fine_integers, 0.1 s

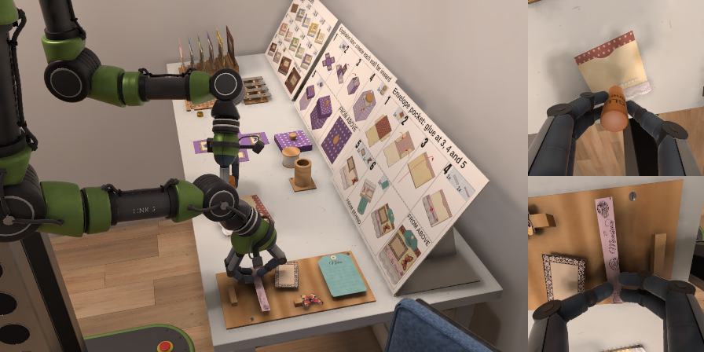R 390 -163 796, 0 0 -100, -100 1 0, 6, tips 0 -12 128, 12 11 130, -12 11 130. L 376 67 869, -1 2 -100, -30 -95 -2, 21, tips 0 20 145, 12 -18 146, -12 -18 146. Base. Camera 258 -944 1609, 16 80 -57, 98 -21 -3
39010,-16292,79615,22105,-22289,-61,559,0,-1161,12842,1151,1102,12983,-1151,1113,12998,37588,6684,86876,-30815,4804,171,2076,0,1986,14487,1151,-1820,14595,-1152,-1780,14640,0,0,0

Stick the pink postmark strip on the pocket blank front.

38961,-16329,80156,22102,-22291,-63,485,0,-1140,12835,1151,1032,12953,-1151,1042,12967,37369,8343,86822,-30786,4794,189,620,0,559,13980,1152,-547,14112,-1152,-319,14072,16,-1,2
